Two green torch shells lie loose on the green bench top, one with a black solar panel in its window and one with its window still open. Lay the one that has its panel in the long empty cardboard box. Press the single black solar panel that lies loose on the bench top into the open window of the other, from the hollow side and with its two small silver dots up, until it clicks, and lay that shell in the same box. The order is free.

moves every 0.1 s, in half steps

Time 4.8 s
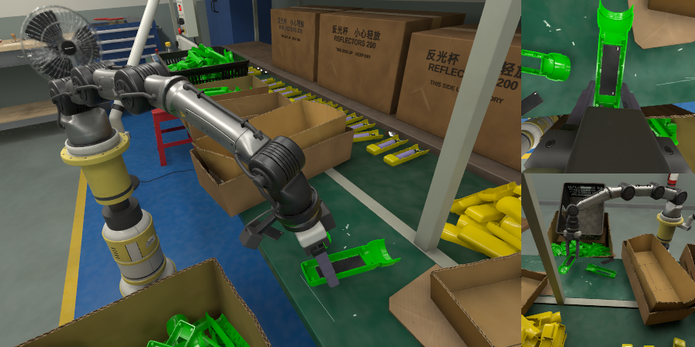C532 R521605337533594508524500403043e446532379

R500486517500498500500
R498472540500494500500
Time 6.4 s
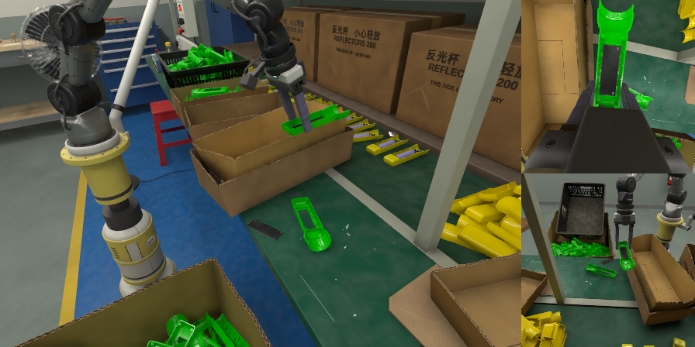C532 R517567410528595516551499414043e435482419

R493494606503490499500
R493504606503490499500
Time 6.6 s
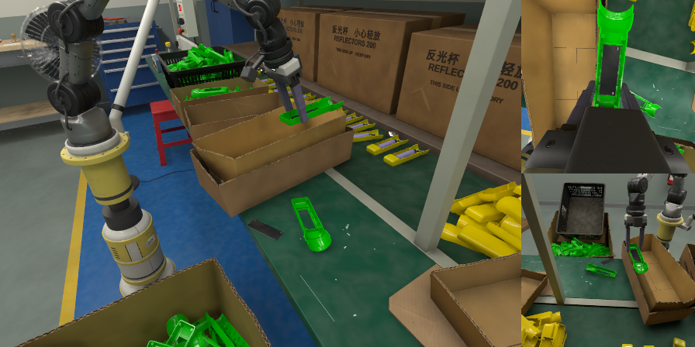C532 R517567422528594518554500416043e433480424

R494520604502490501500
R496536599500490500500
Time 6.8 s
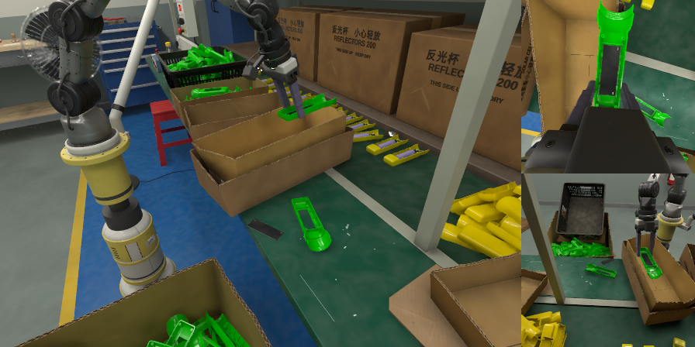C532 R516570433527594519557500418043e433480429

R495558583501492498500
R497576567
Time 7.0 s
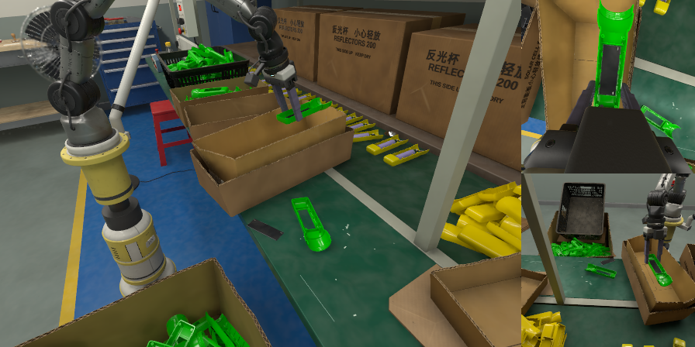C532 R516577442527594519559500419043e435481433

R496592545502498501500
R498596529
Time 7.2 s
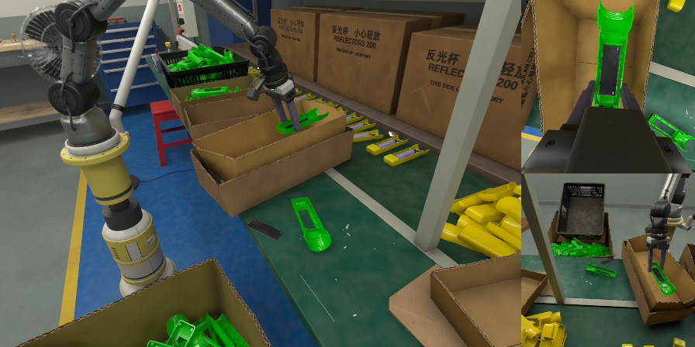C532 R515587446526594520560500420043e438485435

R500586519
R500570513
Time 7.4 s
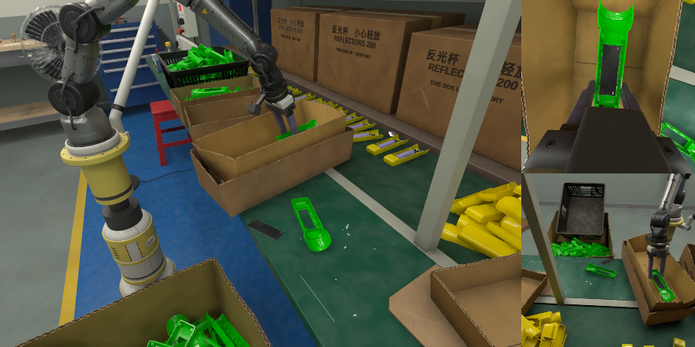C532 R515596448526594520560500420043e442489436

R500552506
R501536503
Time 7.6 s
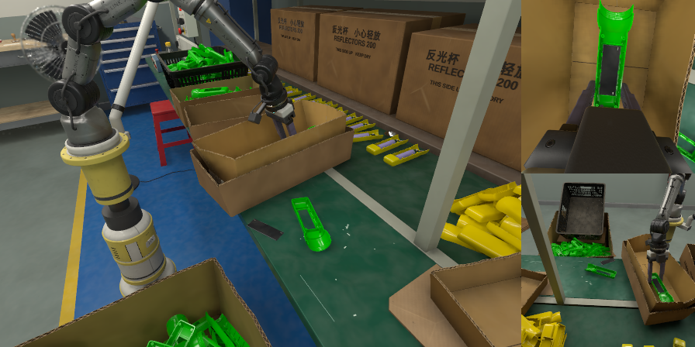C532 R515602449527594520560500420043e444493437

R500520500
hold
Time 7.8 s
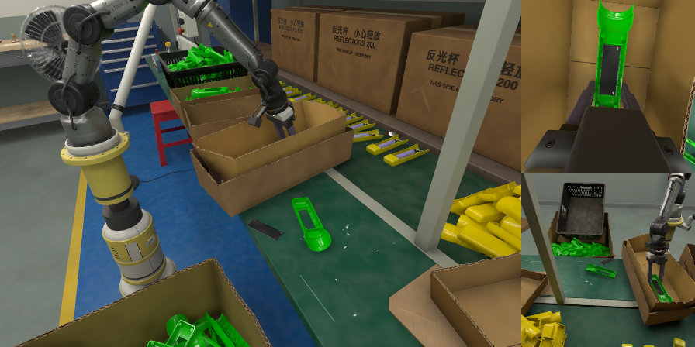C532 R515603449527594520560500420043e445494437

hold
R500500500500498500512
hold
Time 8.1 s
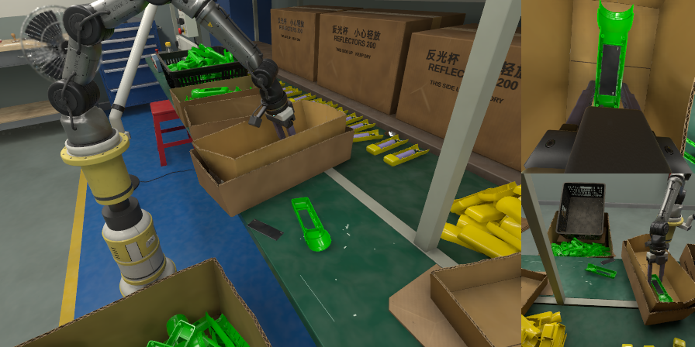C532 R515603449527594520560500420045e445494437

R500500500500500500500
hold
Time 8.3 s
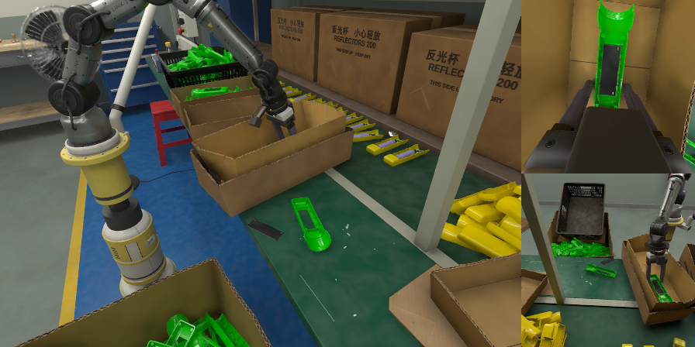C532 R515603449527594520560500420055e445494437

R500488500500502500500
R500464500500504500500
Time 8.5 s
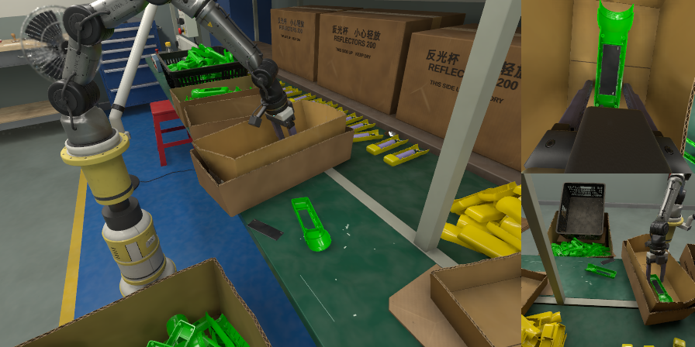C532 R515602449527594520560500420055e445494437

R499438497501508503500
R498416493502510505500
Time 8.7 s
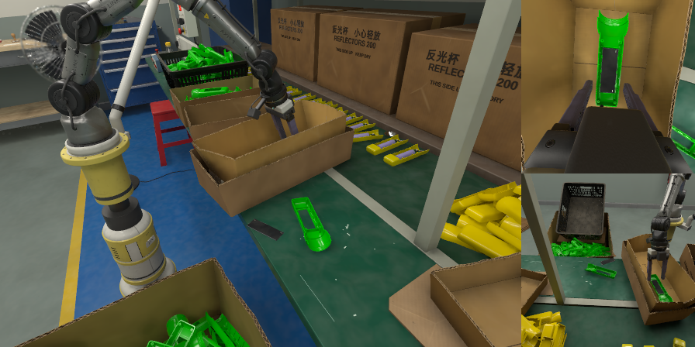C532 R515596449527594520557501418055e442490437

R497402484502514507500
R494398475501520509500
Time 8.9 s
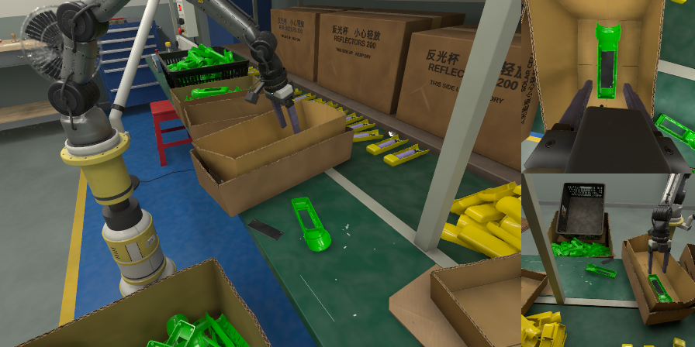C532 R515585447526595519553503415055e438485436

R492408459502526511492
R488422438502530513500
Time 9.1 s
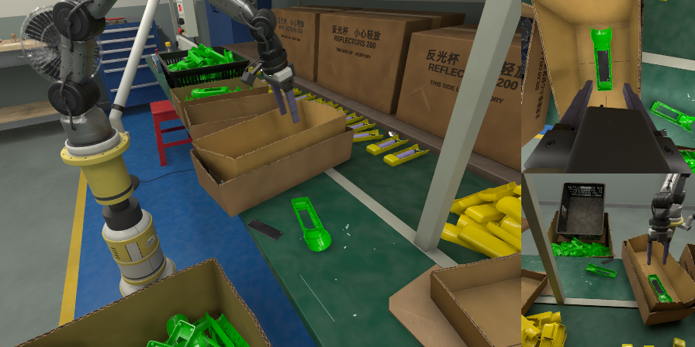C532 R514574443524596517544505411047e435480435

R484448422502532513500
R481476412502534513500
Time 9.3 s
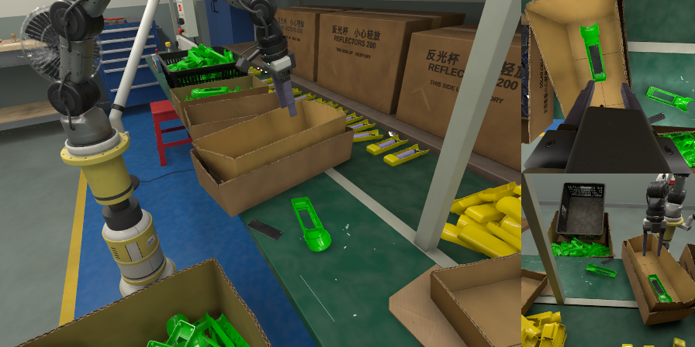C532 R513569437521596516536507407047e433478432

R480500408502536513500
R480518408500536513500
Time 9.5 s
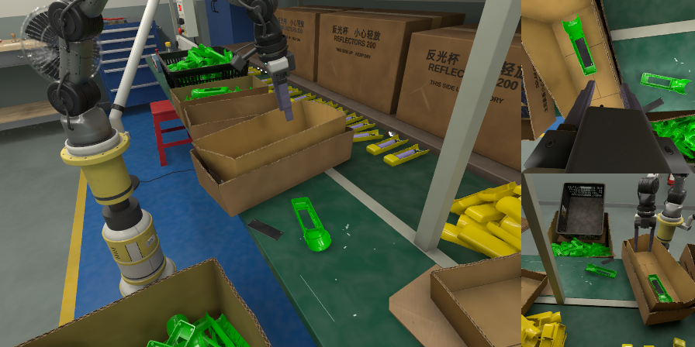C532 R510568424518597513519510402047e432479428

R481530412500534513500
R481540417500534511500
